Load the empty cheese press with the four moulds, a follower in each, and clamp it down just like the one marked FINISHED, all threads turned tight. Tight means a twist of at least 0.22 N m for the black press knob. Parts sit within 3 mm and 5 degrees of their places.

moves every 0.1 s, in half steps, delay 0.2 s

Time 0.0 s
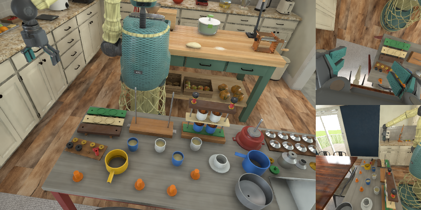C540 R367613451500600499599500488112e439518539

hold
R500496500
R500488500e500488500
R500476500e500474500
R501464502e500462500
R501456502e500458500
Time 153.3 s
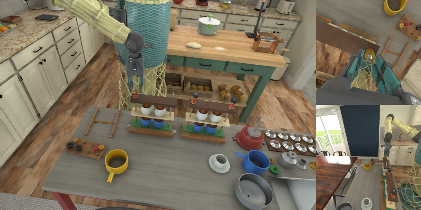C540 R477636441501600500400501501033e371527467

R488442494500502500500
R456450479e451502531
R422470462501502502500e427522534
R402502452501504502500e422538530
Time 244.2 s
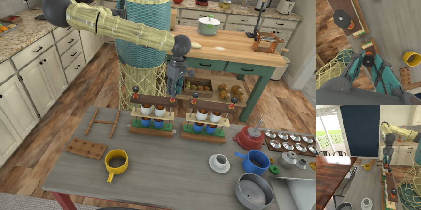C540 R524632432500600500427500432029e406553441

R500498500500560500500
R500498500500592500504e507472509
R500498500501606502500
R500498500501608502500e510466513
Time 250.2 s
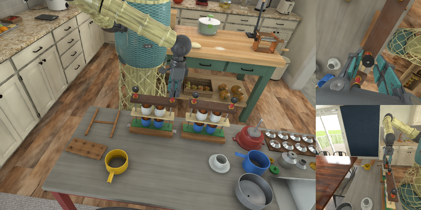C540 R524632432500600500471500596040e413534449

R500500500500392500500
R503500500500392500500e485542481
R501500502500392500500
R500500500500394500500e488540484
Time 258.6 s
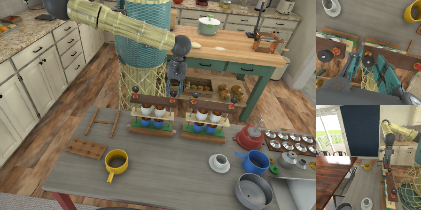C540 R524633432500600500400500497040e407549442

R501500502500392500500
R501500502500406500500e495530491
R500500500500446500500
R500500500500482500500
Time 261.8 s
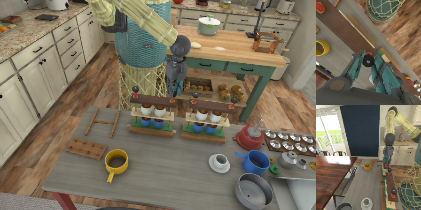C540 R524633432501600500598499518029e425514461

R501502502501620502500e562448553
R501502502500620503500e568450554
R501502502501620504500
R501502502502620503500e578456561
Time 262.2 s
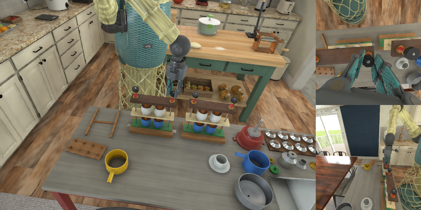C540 R524633432501600500576499436029e437503472

R501502502501620502500e576464562
R501502502500618503500
R501502502500598503500e569478553
R501502502500572503500e560484544
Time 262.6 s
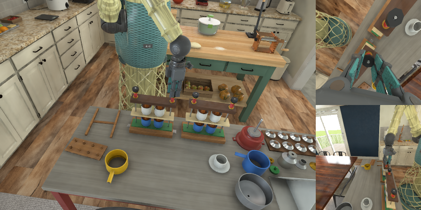C540 R524633432501600500499500400029e453495485

R501502502501556502500e565486551
R501502502500552500500
R501502502498536501500
hold
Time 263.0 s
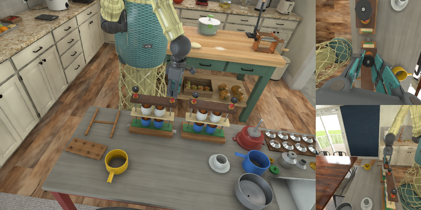C540 R524633432500600500455500411030e465492494

hold
hold
R501502502500512500500
R501502502500518500500
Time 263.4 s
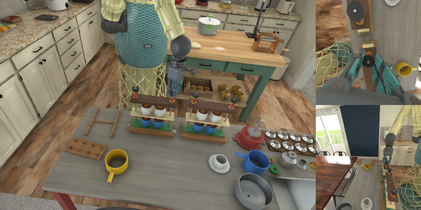C540 R524633432500600499450500413029e467492496

R501502502501516502500
hold
hold
R501500502502506499512
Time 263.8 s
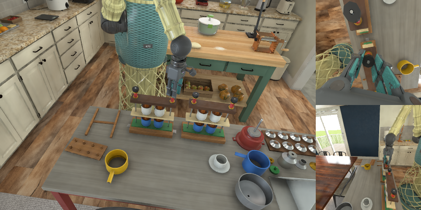C540 R524633432499600500445499417030e469492497

hold
hold
hold
hold
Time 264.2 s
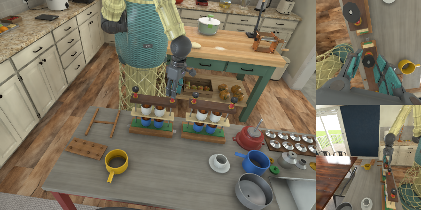C540 R524633432500600500443500418042e469492497

hold
R500486500
R498470501500496500500
R494458502499470498500e457484500
R487456503500440500500e430484486
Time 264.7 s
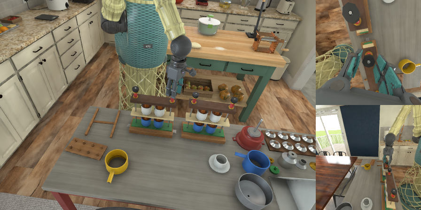C540 R524631432500600500443500418042e467490498

R473464501500422500500e413490474
R463476501500414500500e404496466
R460486504500412500500e402504460
R460494504500410500500e405512457
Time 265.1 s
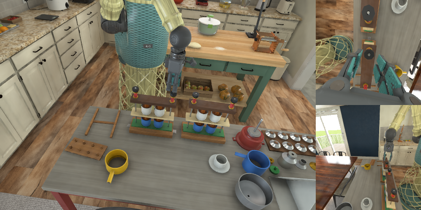C540 R520623432500600500484500401042e450488494

R462500504500410500500e408520457
R464502503500410500500e411524458
R462502504500410500500e411528458
R464504503500412500500e414532458
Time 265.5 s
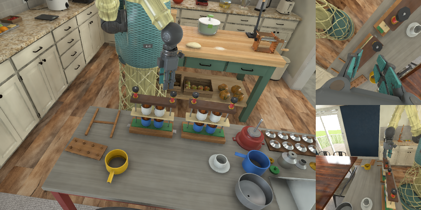C540 R512622433500600499549500413042e430492485

R465504504500412500500e418536460
R465504504500410500500e420540463
R465504504500410500500e421542468
R465504504501410502500e425546470
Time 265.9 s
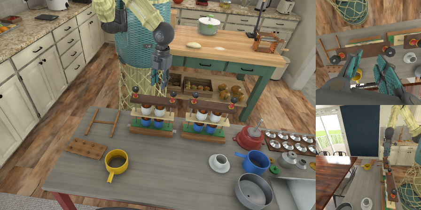C540 R504623434500600499593499462042e412499477

R466504502500410500500e427546471
R465506504500410500500e429548474
R465506504500412500500e432548477
R464504503500412500500e435548482
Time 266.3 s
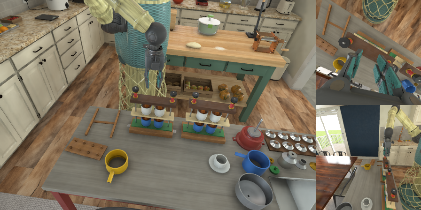C540 R496624434500600500596500528042e396509471

R462504504500412500500e438546485
R461506505500414500500e437546488
R460506504500416500500e440546491
R460506504500418500500e441544496
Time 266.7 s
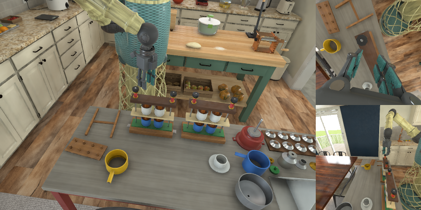C540 R490624435500600500565500576042e385517468

R461506505498428501500e449538499
R468504505498444501500e458530502
R478504504500462500500
R487504503500478500500
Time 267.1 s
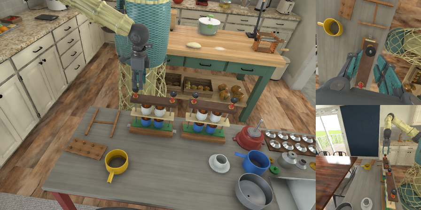C540 R480626436500600500506500600042e370527467

R494500499501490502500
hold
R501500502500500500500
R501500502
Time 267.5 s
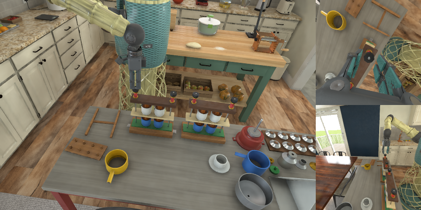C540 R477626436500600500491500600042e368529467

hold
hold
hold
R501508502
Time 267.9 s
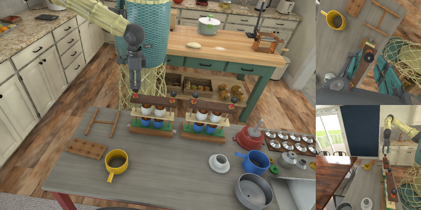C540 R477626436500600500491500600042e368529468

R501516502500498500500
R500522500
R500526500
R501522502
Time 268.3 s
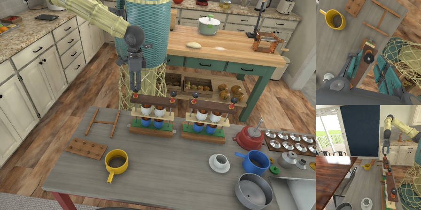C540 R477629437500600500490500600042e368529467

R501516502
hold
hold
hold
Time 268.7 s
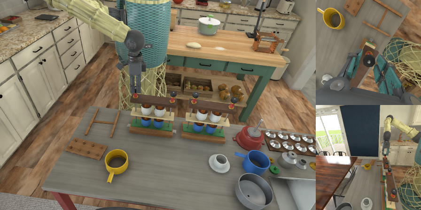C540 R477633437500600500490500600042e369531466

R500500500500500500480
hold
hold
hold
hold
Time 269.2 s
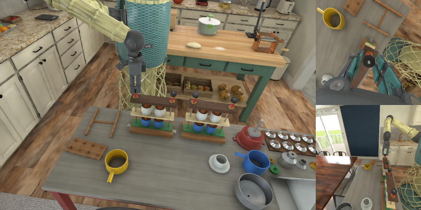C540 R477633437500600501490499600030e369531466

hold
R502500496498524501500e503496500
R502500496500568500500
R502500496500602500500e521462514
R500500497498612501500
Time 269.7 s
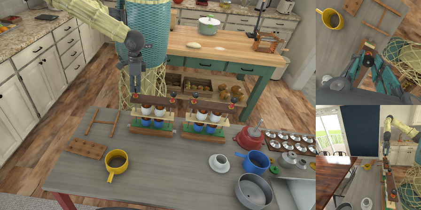C540 R477633437500600500503500600029e370529466

R500500497500614503504e530452519
R500500497501614502500
R500500497500616500500e538448523
R500500497498616501500e543446525
